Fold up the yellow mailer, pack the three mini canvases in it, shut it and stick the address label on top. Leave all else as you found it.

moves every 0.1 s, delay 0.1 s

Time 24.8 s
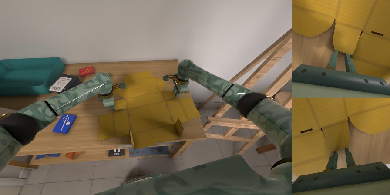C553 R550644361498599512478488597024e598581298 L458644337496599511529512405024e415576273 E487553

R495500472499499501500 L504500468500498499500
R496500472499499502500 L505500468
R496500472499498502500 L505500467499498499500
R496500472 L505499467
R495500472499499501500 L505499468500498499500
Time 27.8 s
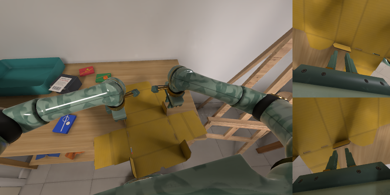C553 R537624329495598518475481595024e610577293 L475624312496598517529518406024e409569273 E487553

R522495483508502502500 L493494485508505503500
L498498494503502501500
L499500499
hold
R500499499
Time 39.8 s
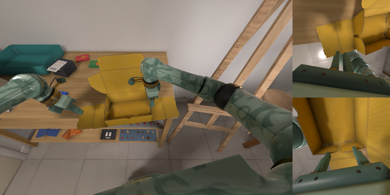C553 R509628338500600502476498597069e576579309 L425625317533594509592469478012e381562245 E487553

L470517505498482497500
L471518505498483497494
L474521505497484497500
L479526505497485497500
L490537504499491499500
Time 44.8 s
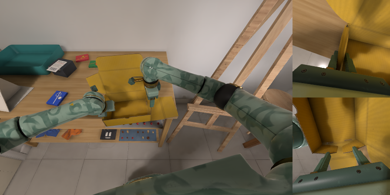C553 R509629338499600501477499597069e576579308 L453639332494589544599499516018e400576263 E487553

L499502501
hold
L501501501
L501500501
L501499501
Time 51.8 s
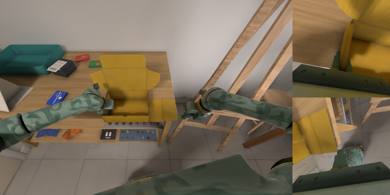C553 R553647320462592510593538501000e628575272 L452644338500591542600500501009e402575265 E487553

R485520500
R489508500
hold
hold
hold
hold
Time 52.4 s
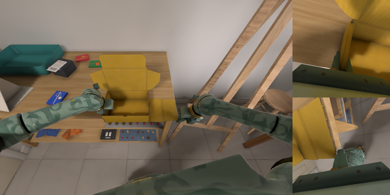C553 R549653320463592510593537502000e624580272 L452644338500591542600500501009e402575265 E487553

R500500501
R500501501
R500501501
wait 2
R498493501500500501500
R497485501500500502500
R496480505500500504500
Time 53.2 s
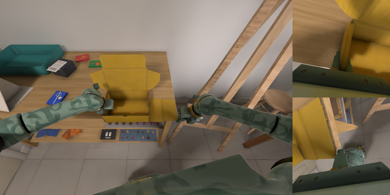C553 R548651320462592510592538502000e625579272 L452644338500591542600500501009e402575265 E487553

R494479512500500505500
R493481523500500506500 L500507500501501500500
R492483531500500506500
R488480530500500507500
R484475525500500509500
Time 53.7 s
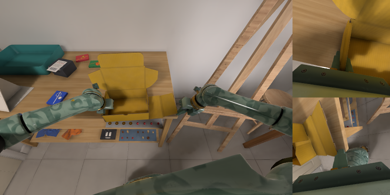C553 R546641330454588509589546502000e623577278 L451644338497591542600501505011e402575265 E487553

R482473518500500511500
R480472512500500512500
R478472506500500512500e496504502
R475474503500500513530
R473489500498499514500
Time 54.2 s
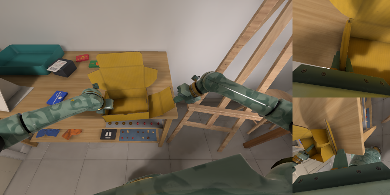C553 R536626336437577509578563502000e621578280 L451644338499591542600500502010e402575265 E487553

R472503499498498514500
R475506500500500511500
R479502501502502507527
R479498502502503503500
R477496502502503500505
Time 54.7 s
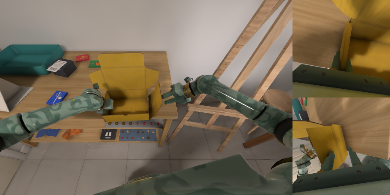C553 R523625336424564509564577502057e615586280 L452644338499591542600500502010e402575265 E487553

R475496502502502499500
R475498503502503499505
R475501503502503499500
R476504502502503498506
R477508503504504495500
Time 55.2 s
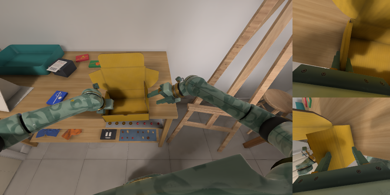C553 R510625337425565515565576501072e606590283 L452644338499591543600500502010e402575265 E487553

R478512504506506492508
R482517503507507490500
R487520503507507488505
R494517502507506485500
R499511501506504484494
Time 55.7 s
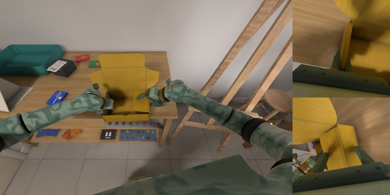C553 R500632338439573530577564502084e595597284 L452644338499590543600500502010e402575265 E487553

R500508500506504483500
R500508500505504483493
R501507501504503482500
R503507501503501482492
R503507500502501482500
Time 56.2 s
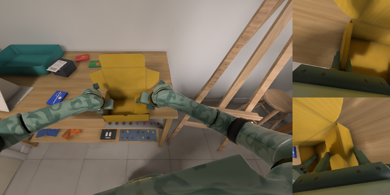C553 R500636338465584541593537502065e584599287 L452644338499590543600500502010e402575265 E487553

R503508500502501482491
R504508500501500482500
R506508501500500483488
R508508501500500486500
R510506501500500491483
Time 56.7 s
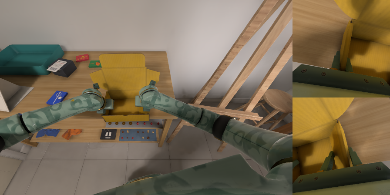C553 R503639338493590544600506502044e574600289 L452644338499590543600500502009e402575265 E487553

R511504500500500495500
R510502500
R509502501
R507502502500501499471
hold
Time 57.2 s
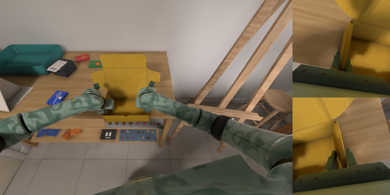C553 R506640338497590544600502503025e575600289 L453644338500591542600499501009e403575265 E487553

hold
hold
hold
R503502502
R503501502
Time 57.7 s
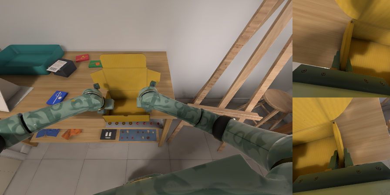C553 R506640338497590544600503503016e576600289 L453644338500591542600499501009e402575265 E487553

R502500502
hold
hold
R500504501499501499497 L498507499501501500509
R500507501
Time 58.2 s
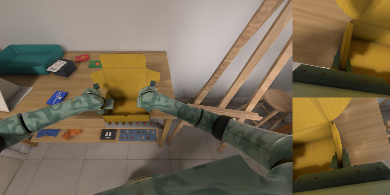C553 R507640338498590544600501503009e575600289 L452644338500591542600499502009e402575265 E487553

R500510501
R500514501499501499509
R500516501
R500511501500500500509
R500511500
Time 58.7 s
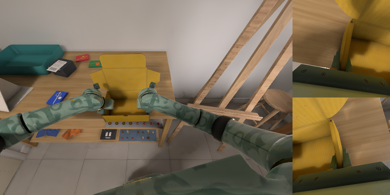C553 R507644338499590544600500503011e575600288 L452644338500591542600499501010e402575265 E487553

R500511501
R500511501
hold
hold
hold
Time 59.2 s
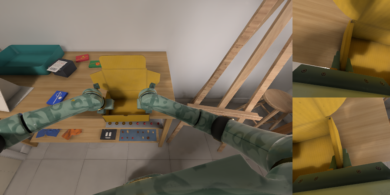C553 R507644338498591542600500503010e575600289 L452644338500591542600499501010e402575266 E487553

R500505501502501500516 L499503500501500500516
R500498500 L499498500
R500486497 L499486497
R500474493 L499473492
R501468490502500500500e500499500 L500466489
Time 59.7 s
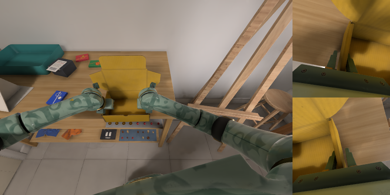C553 R507640336499590543600500502026e575601287 L452640336500591542600500502026e400573264 E487553

R502467489e498499501 L500466488
R503466489 L499466488
R506468489 L496467488500500500517
R522477495499498499500 L487476491499496500500
R539487503498495499500 L478488495498491499523
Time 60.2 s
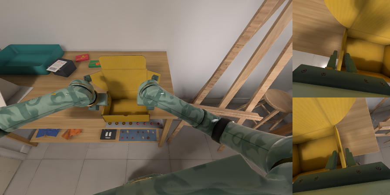C553 R510623331498590544600501503026e577601286 L451622330500590543600499502043e393565261 E487553

R548494507497494500500 L474494498497489499500
R549494508497494500500 L473494498497489499517
R548494507497495499500 L472494497497489499500
R548494506497495499500 L472494497497489499517
R548494507497494499500 L472494498497489499500
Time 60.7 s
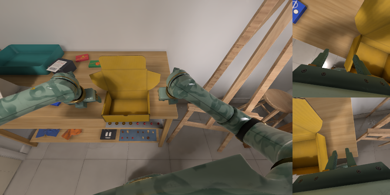C553 R535619335495592539599500513026e602593284 L436618329493592538597498522090e387561257 E487553

R548494507497494500500 L473494498498489499516
R549494507496495500500 L473494498498488499500
R545494507497495499500 L475495498497489499500e493490495
R527496505 L484497499498494500500
R510498502 L494499499
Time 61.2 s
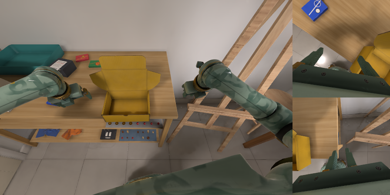C553 R560616340492594534597500523026e620582277 L422615328488594532591497541110e383557253 E487553

hold
hold
hold
hold
R500500499
R500500498
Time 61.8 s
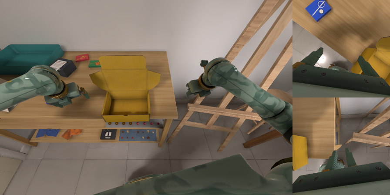C553 R561616340492594534597500523026e620582277 L422615327488594531591498542110e383557253 E487553

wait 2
R500500500
hold
L501499499
R500499499
Re501504503 L500499500e498503501
R500499500e502507506 L500499500e497506502
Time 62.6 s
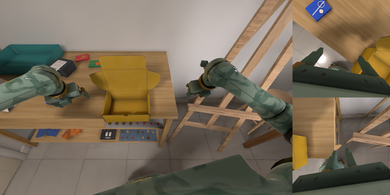C553 R561616339492594534597500523026e620582277 L422615327488594532591498542110e383557253 E487553

Re503507508 L500499500e496508502
R500498500e504506508 Le496508502
Re504507509 Le495510503
Re505507511 Le495511504
R500499500e505506511 Le495511504
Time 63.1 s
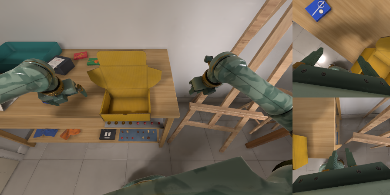C553 R562607336492594534597500523026e623577279 L422606324488594532591498542110e381553252 E487553

Re505506511 Le495510504
Re505506511 Le495510505
Re504506510 Le496511505
R500500500e503505509 L500500500e496510504
R500500500e503504507 Le497508504
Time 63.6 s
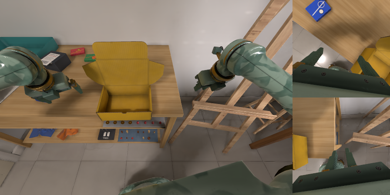C553 R563596332492594534597500523026e626569280 L424595320488594532591498542110e380548249 E487553

Re502504506 Le498506503
R500501500e502503504 L500500500e498505503
Re501502503
hold
hold
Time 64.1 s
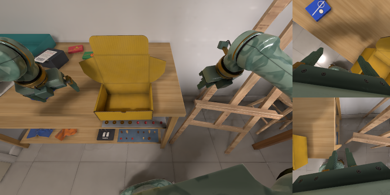C553 R563591329492594533597500523026e628565280 L424590317488594531591498542110e380544248 E487553

hold
hold
hold
hold
B500504496
B501511490
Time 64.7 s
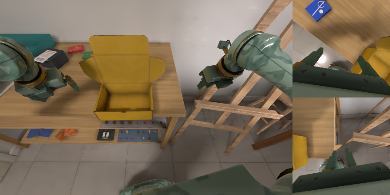C553 R563591330492594533597500523026e627565279 L424590318488594531591498542110e380545249 E487553

B501519483
R498499499 B502526476
B503533469
B504539463
B505545459
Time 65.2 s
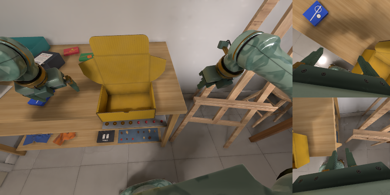C553 R563591329492594533597500523026e626565278 L424590318488594531591498542110e378545250 E487553

L500500499 B506551454
B506555449
B507560444
B508563441
B508566439
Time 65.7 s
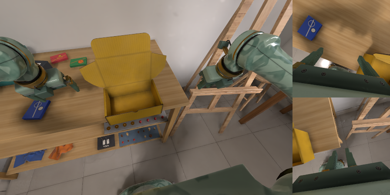C553 R563591329492594533597500523026e625565277 L424590317488594531591498542110e377545251 E487553

B508567439
B508568437
B508567438
B508568438
B508565440
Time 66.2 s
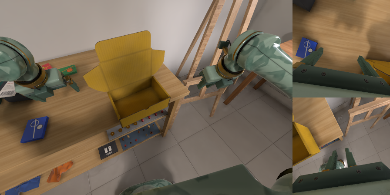C553 R563591329492594533597500523026e625565277 L424590317488594531591498542110e377545251 E487553

B508561443
B507560444
B506555449
B505550454
B505545459
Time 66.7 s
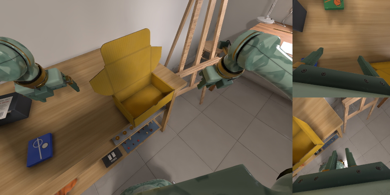C553 R563591330492594533597500523026e626565278 L424590318488594531591498542110e379545250 E487553

B504538465
B503531471
B502525477
B501518484
B501510491
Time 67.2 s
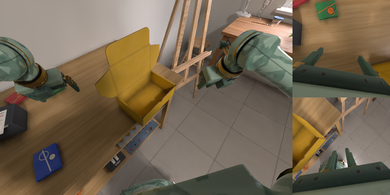C553 R563591329492594533597500523026e627565279 L424590317488594531591498542110e380545249 E487553

hold
hold
hold
hold
hold
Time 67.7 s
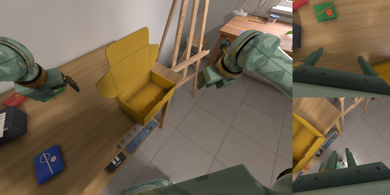C553 R563591329492594533597500523026e627565280 L424590317488594531591498542110e380545248 E487553

hold
R515491508 L484504510499495500500
R526483518 L467509521498491499500
R515486529 L460512525498489499500
R496495537e478513525 L461512525498489499500
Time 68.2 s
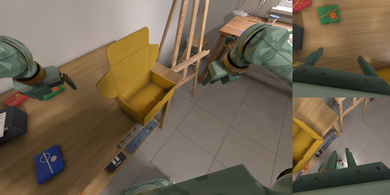C553 R570587335492594533597500523026e628562280 L415592323486595528587498549110e381546249 E487553

R485500542e467519532 L460512526498489499500
R481502543e464516532 L460512525498489499500
R480502541e463512530 L461511524498489499500
R480502541501500500500e462511528 L460511524498489499500
R480502541e461508526 L460512525498489499500
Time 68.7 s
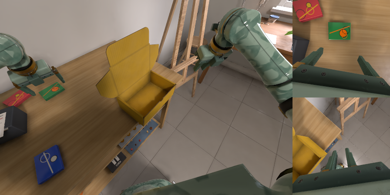C553 R561587357492594533597500523026e610570297 L394599337483597520575499566110e386549256 E487553

R480502539e462505523 L463511524499490500500
R487501523501500500500 L478506514500494501500
L492501504
hold
R500499499
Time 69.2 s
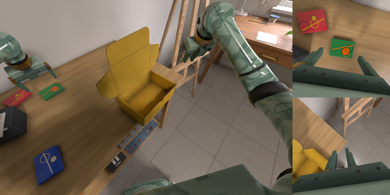C553 R555588370492594533597500523026e599571303 L381603345482597516567500574110e391549263 E487553

hold
hold
R500499500
L499499500
R499499500 L499499500
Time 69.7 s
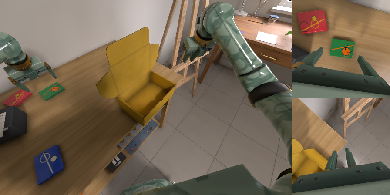C553 R555588370492594533597500523026e599571303 L381603345481597516567500574110e391549263 E487553

hold
hold
hold
L499518503500496500500
L498535507500493499500
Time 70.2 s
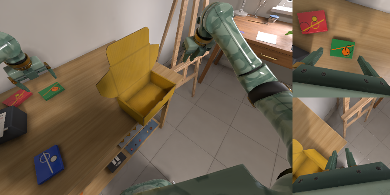C553 R554588370492594533597500523026e599571303 L381605345481597516565500576110e392550264 E487553

L498535507500494500500
L498523504
L498518502
L498516501
L499510501
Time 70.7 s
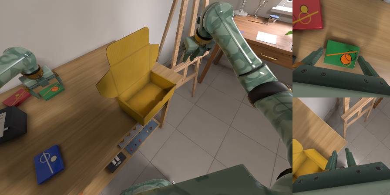C553 R554588370492594533597500523026e599571303 L380619348481597515561500579110e398556268 E487553

L500503500
hold
L500499499500500500460
L500500499500500500460
L500500500500500500460
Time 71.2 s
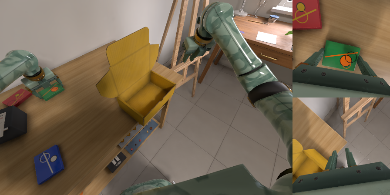C553 R554588370492594533597500523026e599571303 L380620348480597515561500579099e398557268 E487553

L500500499500500500490
L500500500500500500490
L500500499500500500490
hold
hold
hold
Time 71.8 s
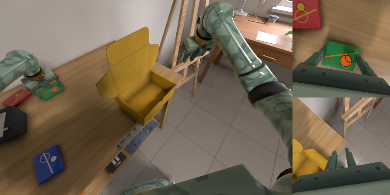C553 R554588370492594533597500523026e599571303 L380620348480597515561500579099e398557268 E487553

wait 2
L501486499
L502472498
L503464498
L505464498
L517463498
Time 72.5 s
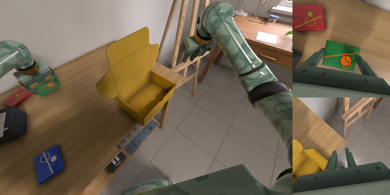C553 R554588370492594533597500523026e599571303 L381607347480597515561500579099e395552266 E487553

L530461497e495481499
L536458496
L537458496
L537460496499501499500
L537460497
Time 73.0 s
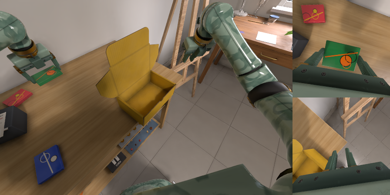C553 R554588370492594533597500523026e599571303 L399586345480597515562500579099e393542266 E487553

L538459497
L538459497
L538459496
L538459496
L538459496
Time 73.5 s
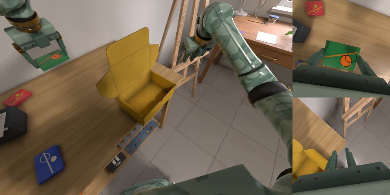C553 R554588370492594533597500523026e599571303 L419565344481597515562500579099e399528271 E487553

L538458497
L537459497500501500500
L538460496
L541464495
L545469495
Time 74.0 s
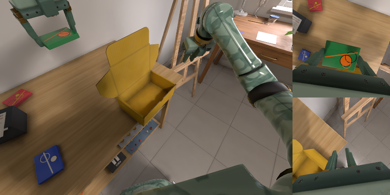C553 R554588370492594533597500523026e599571303 L439544342480597515562501578099e412511275 E487553

L549480495
L552489495
L553495495e534493509
L554498495
L554500494500501499500
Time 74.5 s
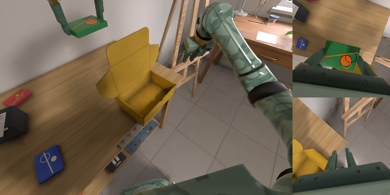C553 R554588370492594533597500523026e599571303 L467538340480597515562501578099e431504280 E487553

L554499494
L555499494
L554500494
L552507495
L547515495
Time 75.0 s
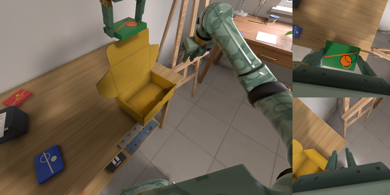C553 R554588370492594533597500523026e599571303 L496539337481597514562501578099e455502281 E487553

L532530497e520519506
L517545498e501525511
L505552500e488527512
L501553499e486530511
L500553499500501500500e489530510
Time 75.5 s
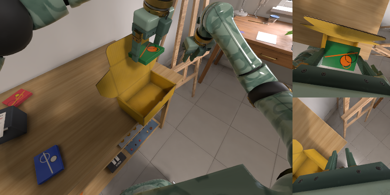C553 R554588370493594533597500523026e599571303 L506562336481597515563500578099e457515286 E487553

L500553499e493529508
L499554499e494532507
L499553500
L499553500
L500552499
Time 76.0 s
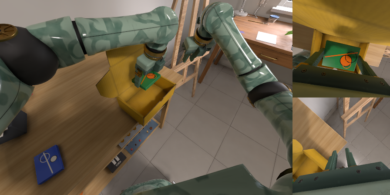C553 R554588370492594533597500523026e599571303 L506592336481597515563500577099e455532289 E487553

L500553499
L500552499
L500542499
L500529500
L500520500
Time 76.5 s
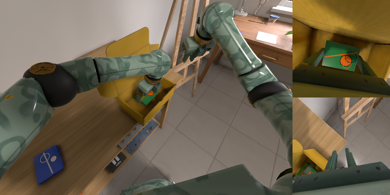C553 R554588370492594533597500523026e599571303 L506616336481597515564500577099e457547288 E487553

L500513499
L499507499
hold
hold
hold
L499501500500500500511
